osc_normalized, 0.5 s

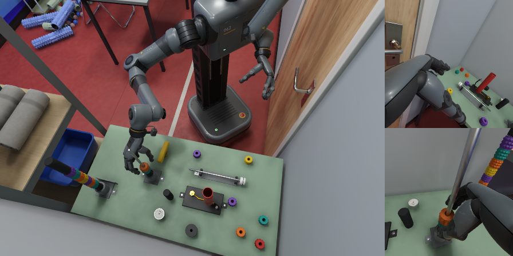R 402 -641 167, 42 8 -91, 17 -98 0, 56, tips 17 11 124, 27 83 125, 6 83 125, -13 40 66. L 381 -99 265, 24 -83 -50, -97 -26 -3, 96, tips 17 13 122, 29 -106 124, 6 -107 125, -18 -107 121. Base. Camera 787 -549 1051, -43 16 -89, 49 87 -8

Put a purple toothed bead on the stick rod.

[-0.186, 0.008, -0.006, -0.021, -0.005, -0.143, -0.27, -0.002, -0.016, 0.000, -0.001, 0.014, 0.000, 0.000, 0.012, 0.000, 0.000, 0.000, 0.000, 0.000, 0.000, 0.000, 0.000, 0.000, 0.000, -1.00, 0.000, 0.000, 0.000, 0.000, 0.000, 0.000, 0.000, 0.000, 0.000, 0.000, 0.000, 0.000, 0.000, 0.000, 0.000]
